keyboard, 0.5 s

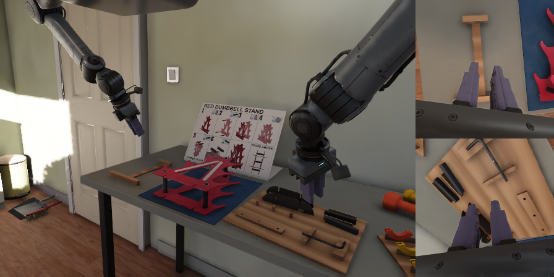R 263 270 590, 25 92 31, -85 36 -38, 20. L -260 225 1003, 35 88 32, 67 0 -74, 20. Base. Camera 400, 1 24 97, 100 -4 0

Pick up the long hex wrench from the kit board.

R> d15 f58 s35 k2 q21 l12
